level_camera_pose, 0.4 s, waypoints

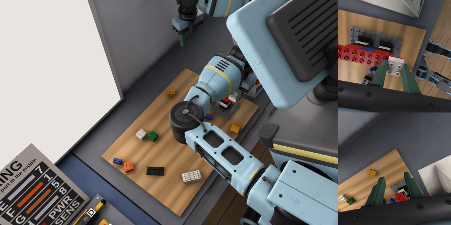R 29 805 876, 0 100 0, 84 0 55, 41. L 200 898 668, 0 100 0, 78 0 -63, 31. Base. Camera 1741, -5 83 55, 100 6 0
R507701469500600500584500555041 L550725417500600500578500437031 B500500500

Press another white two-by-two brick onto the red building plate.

L550724417500600500578500437001
